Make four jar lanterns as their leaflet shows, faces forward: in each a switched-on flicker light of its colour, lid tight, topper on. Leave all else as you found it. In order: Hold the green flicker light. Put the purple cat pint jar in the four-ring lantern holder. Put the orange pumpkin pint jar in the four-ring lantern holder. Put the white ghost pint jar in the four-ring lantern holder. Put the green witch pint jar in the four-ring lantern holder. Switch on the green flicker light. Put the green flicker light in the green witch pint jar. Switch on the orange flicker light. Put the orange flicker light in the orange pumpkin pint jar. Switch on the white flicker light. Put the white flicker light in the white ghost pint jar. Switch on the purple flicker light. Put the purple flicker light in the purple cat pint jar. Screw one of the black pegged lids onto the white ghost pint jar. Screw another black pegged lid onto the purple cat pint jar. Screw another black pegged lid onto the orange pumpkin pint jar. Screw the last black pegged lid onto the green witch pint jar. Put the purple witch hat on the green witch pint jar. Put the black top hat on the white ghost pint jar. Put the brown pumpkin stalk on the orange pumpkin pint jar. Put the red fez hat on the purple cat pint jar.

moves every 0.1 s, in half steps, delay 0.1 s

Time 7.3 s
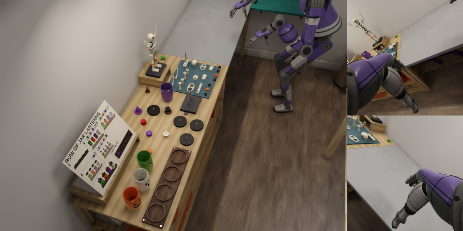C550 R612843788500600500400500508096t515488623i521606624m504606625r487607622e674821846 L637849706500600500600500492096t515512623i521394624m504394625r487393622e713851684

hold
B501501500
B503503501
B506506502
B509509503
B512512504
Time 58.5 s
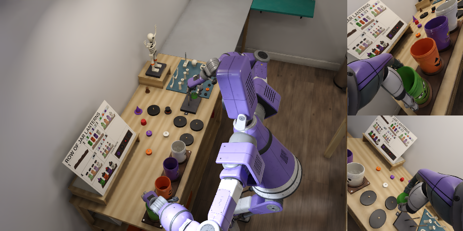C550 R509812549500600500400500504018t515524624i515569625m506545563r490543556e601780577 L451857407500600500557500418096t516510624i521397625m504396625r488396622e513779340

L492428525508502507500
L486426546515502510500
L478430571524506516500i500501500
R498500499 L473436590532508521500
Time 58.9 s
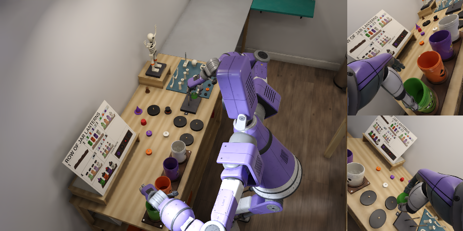C550 R509812549500600500400500504018t515524624i515569625m506545563r490543556e601780577 L450843412495600506556508417096t516510624i521397625m504397625r488397622e515777339

R495502491494500500500 L475440602539508522500
R487506478483498500500 L481438609543508521500
R475514456468498500500 L491436610548508521500
R466520439458496498500 L501440601549508517500
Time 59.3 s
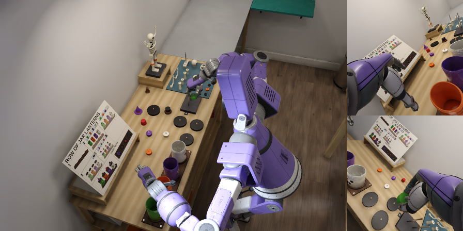C550 R508812546500600494400500503018t515524624i515569625m506545563r490543556e600782577 L444830434481593531548537420096t516510624i521398625m504397625r488397622e509780342

R468520444460496499500 L507458576539506511500
R476516456468498498500 L509472549528504505500
R484510466477500499500t501515497i502486497 L510482534521502502500
R483508467478498500500t501513497i502487497 L511482532519502501500e493522508
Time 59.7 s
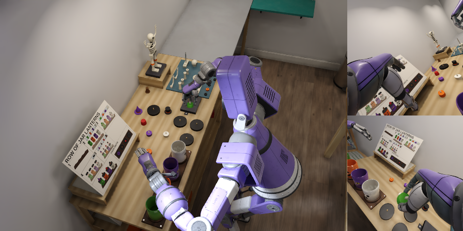C550 R502816535502595468400502501018t515524624i515569625m506545563r490543556e592792577 L444820451475579556540561432096t516510624i521398625m504397625r488397622e504783345

R482510469476498501500 L508484533518502503500e493534508
R482512469477498499500 L507486531519502501500e499548508
R482514465477498499500 L513484533523504501500e503562514
R478514459472498500500 L519486533527502498500
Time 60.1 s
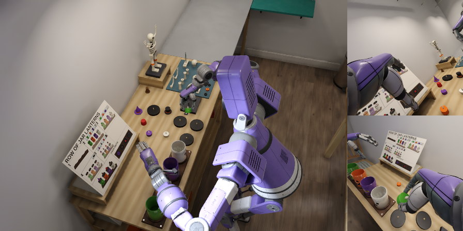C550 R499818527502588453400502499018t515524624i515569625m506545563r490543556e589797577 L446816458475571566539570440096t516510624i521398625m504397625r488397622e502789347

R473518453466498499500 L523486535532502495500
R472518450466498499500 L523486535534500496500
R470520445461498500500 L525488534537500493500
R462528427449496499500 L536496534547496484500
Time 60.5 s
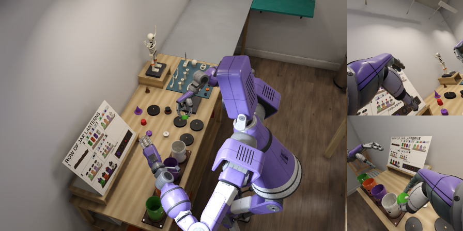C550 R494820517504576435400503497018t515524624i515569625m506545563r490543556e583806574 L450812465478556580540580455096t516510624i521398625m504397625r488397622e506807351

R451536407436494498500t501514497i502486497 L547512527557492475500e617678591
R446540397432494499500 L552528510562486469500e665672615
R447540400434496500500 L551540490560480463500e697636632
R455536411441498498500t502518495i502482495 L550554470556474457500e717586637
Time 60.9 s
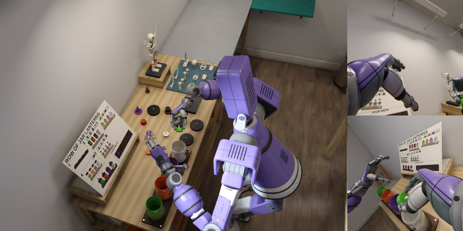C550 R486825501508549413400502493018t515524624i515569625m506545563r490543556e575825564 L458812471480531593551584483096t516510624i521398625m504397625r488397622e527840368

R463530425451498498500t502515496i502485496 L550566455550470455500e719538638
R476518452468498500500 L545562451540470460500e684498618
R487512473483500500500t501512497i502487497 L537554456530474467500e636480590
R495504491 L524534471520482478500e580480553
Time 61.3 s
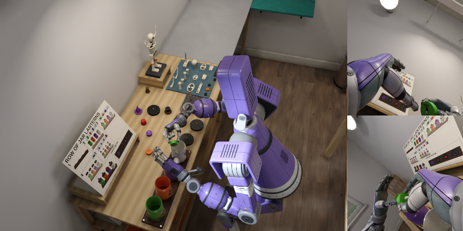C550 R477830483511510401401500489018t515524624i515569625m506545563r490543556e568840547 L469824462463501593574562528096t516510624i521398625m504397625r488397622e569850394

R499502497 L511516487511492489500e534488522
R498500499500500500500 L503506497e509494506
Le500498500
R500500500
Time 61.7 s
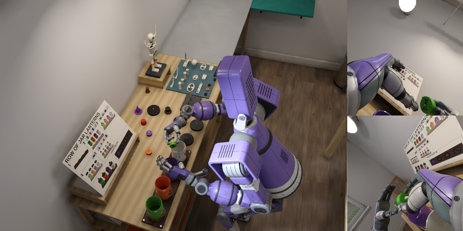C550 R476831482510507401401500490018t515524624i515569625m506545563r490543556e568841545 L472829458455497589577551540096t516510624i521398625m504397625r488397622e580847401

L500500500
hold
hold
L497500507
L493500517e490506503
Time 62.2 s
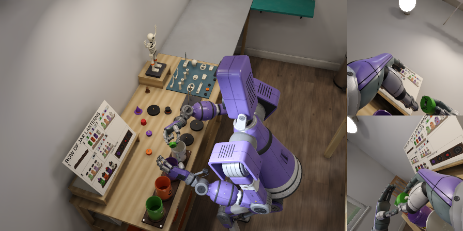C550 R476831482510507401401500490018t515524624i515569625m506545563r490543556e568841545 L472829458456497590577551540096t516510624i521398625m504397625r488397622e580847401

L491500529e483510506
L488500536e477512508
L487500538e476512512
L488498536e479510511
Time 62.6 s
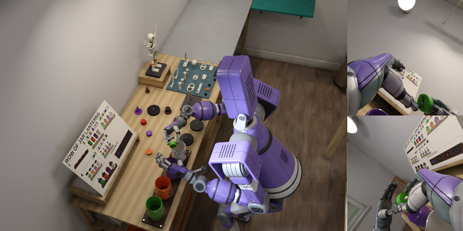C550 R476831482510507401401500490018t515524624i515569625m506545563r490543556e568841545 L470829463456497590577550540096t516510624i521398625m504397625r488397622e577849403

L492496525e484508507
L495494513e489504500
L496490505e491504496
L496486500t500499500
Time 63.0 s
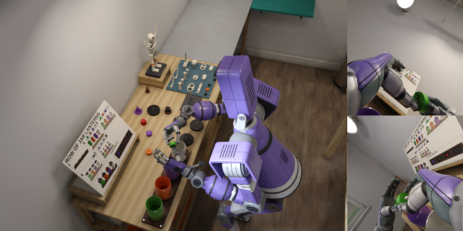C550 R476831482510507401401500490018t515524624i515569625m506545563r490543556e568841545 L468829468456497590577550540096t515510624i521398625m504397625r488397622e574850404

L496486499
L496486499t501498501
Rt501516497i502484496 L497490497t501497501
Rt501514497i502486496 L498494493t502497501
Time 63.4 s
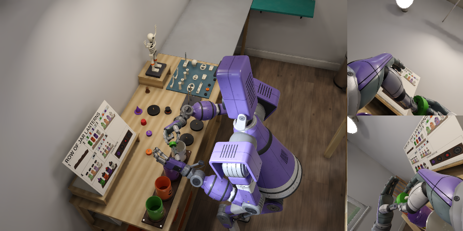C550 R476831482510507401401500490018t515524624i515569625m506545563r490543556e568841545 L467826468456497590577551539096t514511623i521398625m504397625r488397622e572851402

Rt501513497i502487497 L503500482
L512508470
L517516464t500501500
L519518462
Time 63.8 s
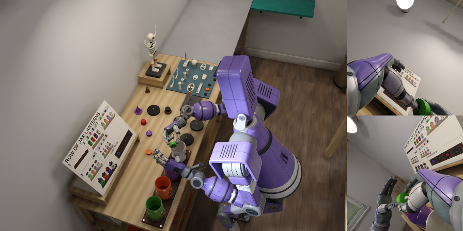C550 R476831482510507401401500489018t515524624i515569625m506545563r490543556e568841545 L468826464456497590577551539096t515508624i521398625m504397625r488397622e573850400

L516516470
L513510479
hold
hold
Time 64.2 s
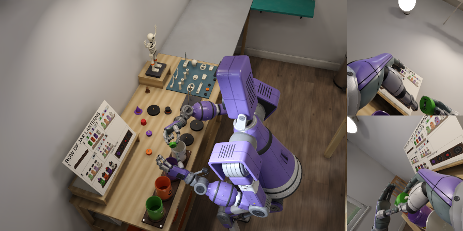C550 R476831482510507401401500489018t515524624i515569625m506545563r490543556e568841545 L471829458456497590577551540096t515509624i521398625m504397625r488397622e579847398

L500500500
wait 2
L497500507
L494502515
L489502528
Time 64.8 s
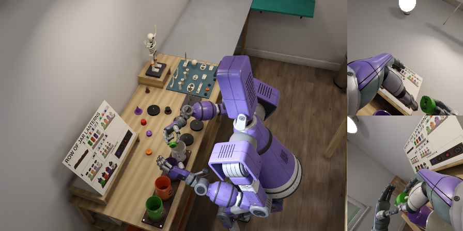C550 R476831482510507401401500490018t515524624i515569625m506545563r490543556e568841545 L471829458456497590577551540096t515509624i521398625m504397625r488397622e579847398

L488500536
L488500541
L490500537e482510519
L492496525e483508506
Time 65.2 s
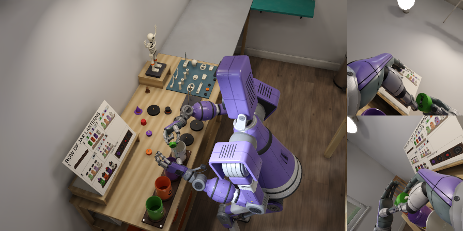C550 R476831482510507401401500490018t515524624i515569625m506545563r490543556e568841545 L469829465456497590577551540096t515509624i521398625m504397625r488397622e576849403

L495494513e488504497
L496490505e491502496
L496488500
L494488498
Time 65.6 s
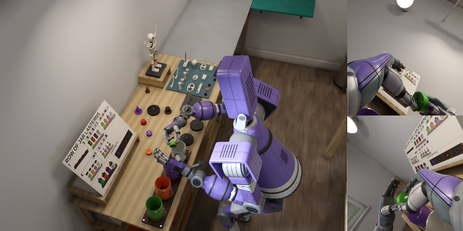C550 R476831482510507401401500490018t515524624i515569625m506545563r490543556e568841545 L468828468456497590577551540096t514509624i521398625m504397625r488397622e573851404

L494486498
Rt502515497i502484496 L497488497
Rt502513497i502486496 L498494493t502498501
Ri501487497 L504500484
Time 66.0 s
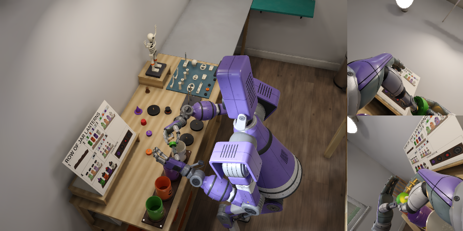C550 R476831482510507401401500490018t515524624i515569625m506545563r490543556e568841545 L467826468456497590577551539096t514511623i521398625m504397625r488397622e571851402

L510506474t502498501
Rt501513497 L517512464t500499500
L519516462t499500500
L517516468t499501500
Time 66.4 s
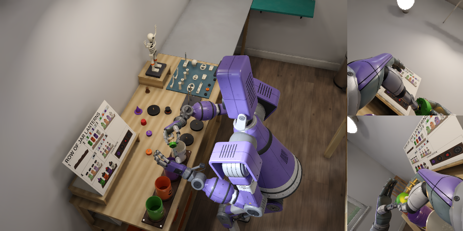C550 R476831482510507401401500489018t516524624i515569625m506545563r490543556e568841545 L468826464456497590577551540096t516508624i521398625m504397625r488397622e574849399

L513512477
L507506488
hold
hold
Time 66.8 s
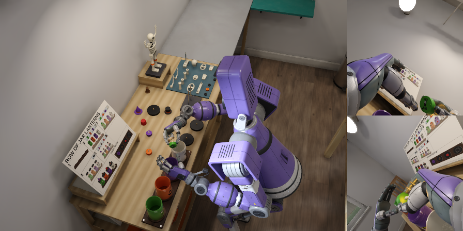C550 R476831482510507401401500490018t516524624i515569625m506545563r490543556e568841545 L472829458456497590577551540096t515509624i521398625m504397625r488397622e579847397

hold
L494498498501506498500e484504485
L484496496501516496500e458506453
L468490489500534494500e412504403
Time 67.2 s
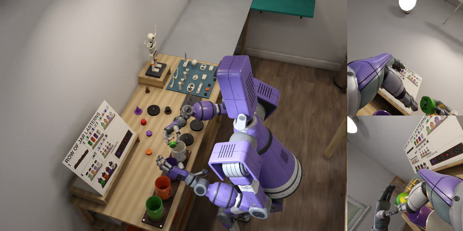C550 R476831482510507401401500490018t516524624i515569625m506545563r490543556e568841545 L471829458457497590577550539096t515509624i521398625m504397625r488397622e578847396

L453486482497546490500e371488369
L439484465494548487500e354466363
Rt500512497 L427482450495542481500e364446382
L425486429494524476500e403440408
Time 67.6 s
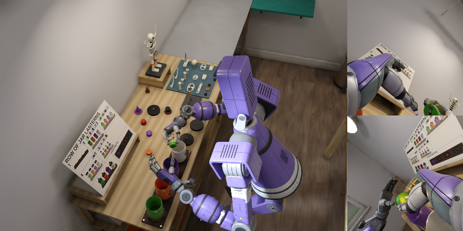C550 R476831482510507401401500490018t516524624i515569625m506545563r490543556e568841545 L462826453488501599589544511096t515509624i521398625m504397625r488397622e555845373

L430494410493502474500e456444433
L449512396492476471500e511452446
L465524387490456470500e545452451
L491536387491442473500
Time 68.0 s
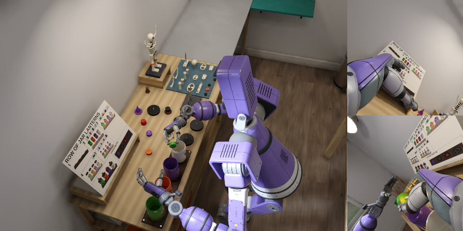C550 R476831482510507401401500490019t515523624i515569625m506545563r490543556e568841545 L449827433485508599596526512096t515509624i521398625m504397625r488397622e543833357

L512540389490434477500
L536546404492430477500
L552550417491426479500
L556560440494424478500
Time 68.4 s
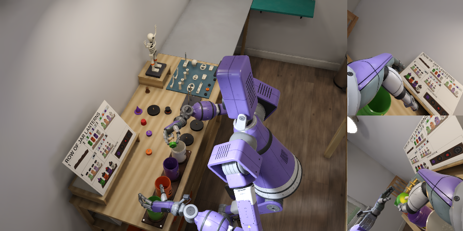C550 R476831482510507401401500490019t515523624i515569625m506545563r490543556e568841545 L449834414450518585587514548096t515509624i521398625m504397625r488397622e559823350

L547568463496426477500e558546560
L526582489499432476500e530582587
L505594509501442477500e506596605
L488596519503460482500e485584597
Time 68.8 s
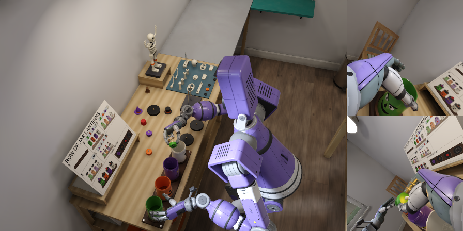C550 R476831482510507401401500490019t515523624i515569625m506545563r490543556e568841545 L457850403417532546549504587096t515509624i521398625m504397625r488397622e571831360

L479588522503476488500t500496501i500505501m500503500r500502500e480562578
L476568516t500494501i500507501m500505500r500504500
L480548512t500494500m500505500r500504500
L489528506i500504500m500505500r500504500
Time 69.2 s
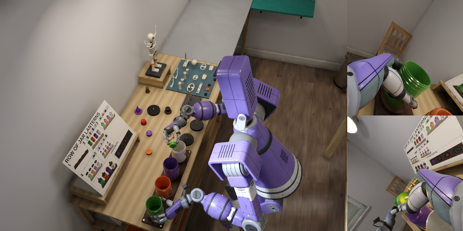C550 R476831482510507401401500490019t515523624i515569625m506545563r490543556e568841545 L452866406413537533536500593087t515505625i521403626m504401625r488400622e567844377

L495516502t500497500i500503500m500505500r500504500
Lt500495500i500503500m500505500r500504500
L499502502t500495500i500503500m500505500r500504500
Lt500496500i500499500m500505500r500504500
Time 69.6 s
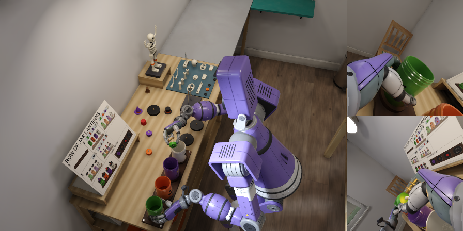C550 R476831482510507401401500490019t515523624i515569625m506545563r490543556e568841545 L451870407413537533536500593078t515500624i521407626m504406625r488405622e566845378

Lt500496501i500501500m500501500r500506500
L500500500500498500500t500488501i500506501m500503500
Lt501480501i500511501m500506500r500502500
Lt501479500r500502500
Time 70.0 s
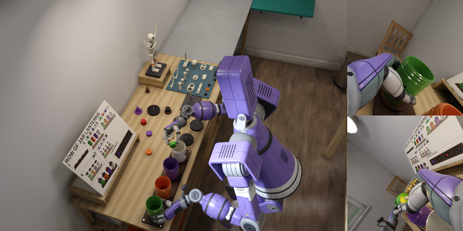C550 R476831482510507401401500490019t515523624i515569625m506545563r490543556e568841545 L451870407413537533535500594076t515499625i521408626m504407625r488408622e566846378

R501498498 Lm500506500r500503500
R498490495503504499500 L501496498i500510500
R494480487507510498500 L501490498
R489460474516520498500 L500476500
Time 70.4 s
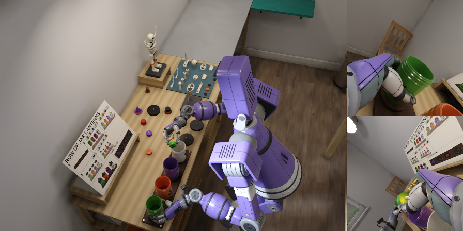C550 R476830481509508401400500491019t515523624i515569625m506545563r490543556e568841546 L451869407413537533535500594075t515498625i521408626m504407625r487408622e566846379

R485444462521528495500 L499466502497500501500
R482440452523530496500t500514497i503485496 L499458502491502505500
R481452450520530497500t500517496i503483495e459504479 L500456504486502507500
R476458446520532497500t500514497i502485496e452534436 L500452504484500509500
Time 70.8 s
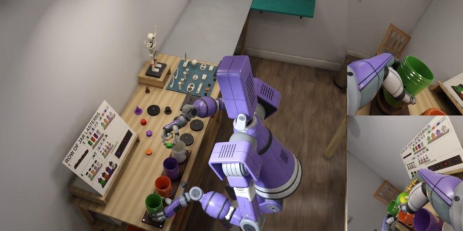C550 R472820473491523403400502509018t514523624i515569625m506545562r490543556e563834553 L451862407413537532536504593075t515498625i521408626m503407625r487408622e566845377

R466468433523538496500i501486496e433546396 L499440508473500513500
R458474417527542496500t502517496i502483495e413538373 L497424512460502521500
R458482415527540496500t503520495i503480494e406512385 L499416514452502524500
R464486423525536497500t503523494i503478493e410486417 L499410514448502527500
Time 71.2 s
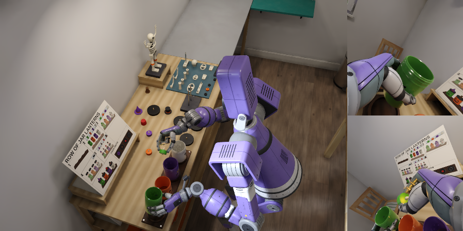C550 R466815461471537411405502531018t513523624i515568625m506545562r490543556e551841535 L451851409410535526535524591075t515498625i521408626m503407625r487408622e564845377

R475494449519526497500t503526492i504475491e434478450 L497410518448502529500
R487496473510514497500t504528491i505473490e464486471 L496416520448502527500
R495500490504506500500t503522494i504478493 L494432532451502526500
Rt502513497i501487496 L493446545450502528500
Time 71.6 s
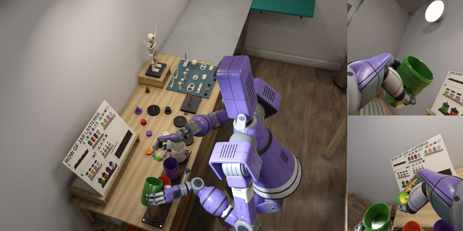C550 R459813449456548424413498549017t514524624i517568625m506545562r490543556e537839522 L450831412404523514526565571075t515498625i521408626m503407625r487408622e560845375

Rt502512498i500488497 L490470552456502524500
L490486552462502519500
L491496539473502513500
L495500524486502507500
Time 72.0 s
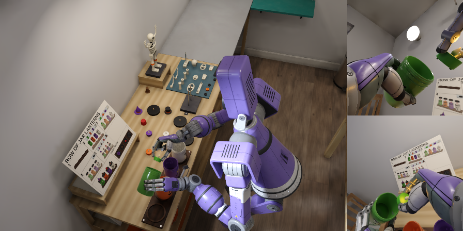C550 R459813449456548424413498549019t514523625i515569625m506545562r490543556e537839521 L448825422401512510515586548075t515498625i521408626m503408625r487408622e552847376

L498500510494502504500
hold
hold
Lt499480500r501503500
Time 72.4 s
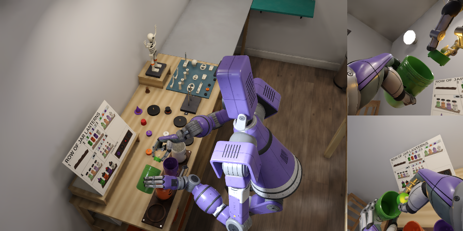C550 R460813449456548424413498549019t514523625i515569625m506545562r490543556e537839521 L447825424401510510513589544075t515498625i521408626m503408625r487408622e550847377

hold
R498502495
R495504490
R495510481499502502500
R491514473
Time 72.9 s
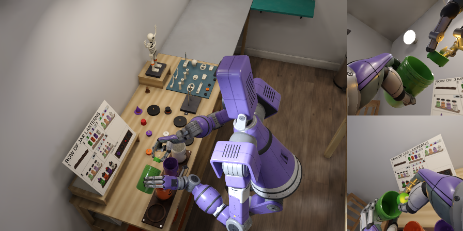C550 R459814448456548424413498549019t514523625i515569625m506545562r490543556e536839520 L448825424401510510513589544075t515498625i521409626m503408625r488408621e550847376

R490518470499502502500t503513497
R488516471
R491516479
R493514486
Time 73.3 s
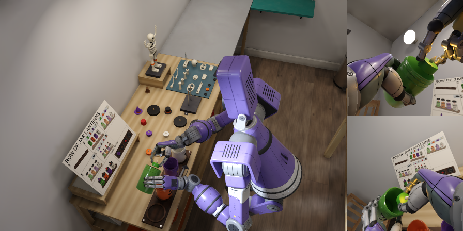C550 R457817443454548425414497550018t516523625i515569625m506545562r490543556e537840515 L448825424401510510513589544075t515498625i521409626m503408625r488408621e550847376

R498510495
R498506499
R500502500 Lt501479500r500503500
Rt500511498i501489498
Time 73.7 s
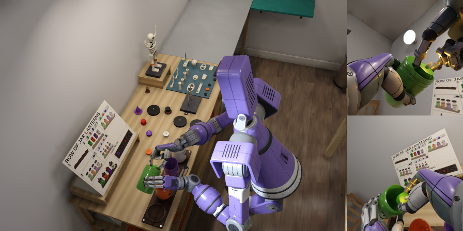C550 R456819441454547425414497550018t516523624i515569625m506545562r490543556e537841514 L448825424401510510513589544075t515498625i521409626m503408625r488408621e550847376

Rt500505499i501495499
Rt500499500i501500500
Rt500499500i500501500
Rt501498500i500502500
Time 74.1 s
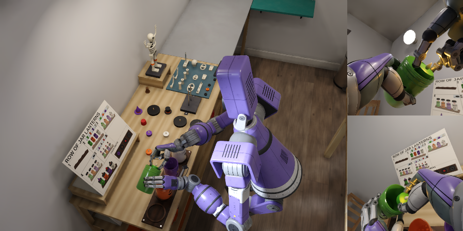C550 R456819441454547425414497550020t516522625i515570625m506545562r490543556e537841514 L448825424401510510513589544075t515498625i521409626m503408625r488408621e550847376

Ri500502500
Rt500497500i500503500
Rm500499504r500499503
Rt499499500m500499506r500499505
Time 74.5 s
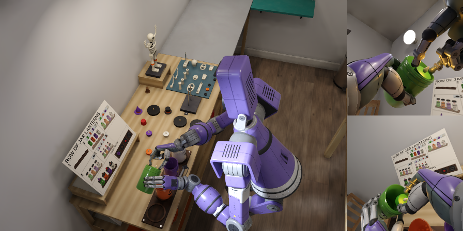C550 R456819441454547425414497550023t516520625i515572626m506545562r490543556e537841514 L448825424401510510513589544075t515498625i521409626m503408625r488408621e550847376

Rm500500506r500499505
Rm500500506r500499506
Rm500500505r500499505
Rm500499504
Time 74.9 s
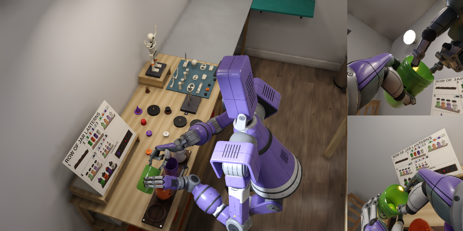C550 R456819441454547425414497550025t516519625i515574626m506544570r490541562e537841514 L447825424401510510513589544075t515498625i521409626m503408625r488408621e550847376

Rm500500502
Rm500500501r500500501
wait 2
R504496506t500496500i500504500e498498510 L502508494506500496500
R509492516t500494500i500506500e500496517 L503518486514498493500
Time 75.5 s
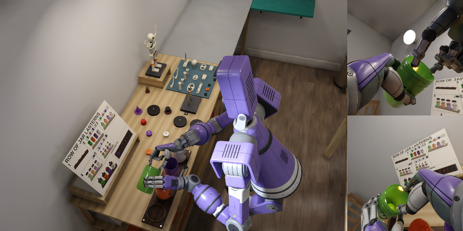C550 R456819441454547425414497550025t516519625i515574626m506544574r490541566e537841514 L448825424401510510513588545075t515498625i521409626m503408625r488408621e550847376

R516488534504498500500e503494536 L505528470525498486500
R523484552509492499500e507488554 L509534456535498482500
R528490576520484499500e510474590 L512536442546498477500
R531496596530474499500 L513538434552498473500
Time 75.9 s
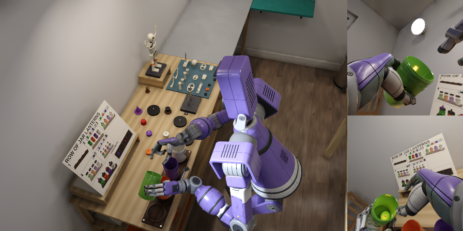C550 R460817449457551425412495547033t515513625i515580626m506544574r490541566e538840521 L449832417402518512522575562075t515498625i521409626m503408625r488408621e555847376

R531506611541464499500 L511548444554498472500e537486487
R532514620550456498500 L509562461555496470500e529490497
R533518623552454499500 L504578478555496470500
R532518627553452497500 L502590490555496470500
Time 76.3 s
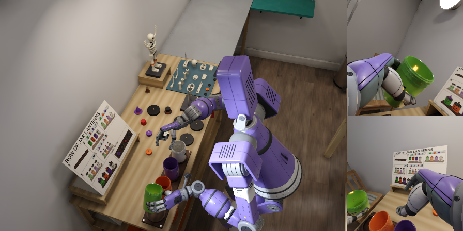C550 R466819469473570434404485524033t515513625i515580626m506544574r490541566e543828547 L451841408407530520532545583075t515498625i521409626m503408625r488408621e563844374

R531520624553452497500 L501586496547498473500
R532520625555452498500 L499570497539498479500
R535522624555452498500 L501548498527498485500
R534522621555452498500 L500528500516498491500
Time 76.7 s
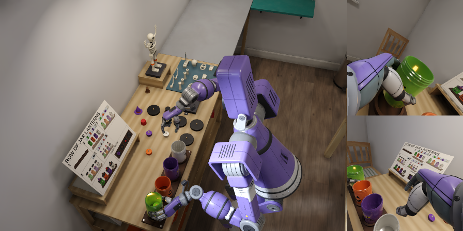C550 R473824496491591459402484486033t515513625i515580626m506544574r490541566e554810567 L451859407412538530536508593075t515498625i521408626m503408626r488408621e565844376

R530520609550456498500 L500510500
R527518590541464499500 L500502500
R520514568530474499500
R512510541520484499500
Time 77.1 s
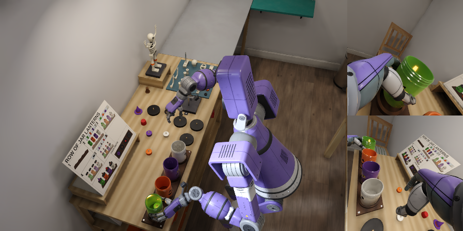C550 R481829521500600494413496451033t515513625i515580626m506544574r490541566e562800574 L451863407414539532535500594075t515498625i521408626m503408626r488408621e565845376

R505504519
R502502507504496500500
hold
hold
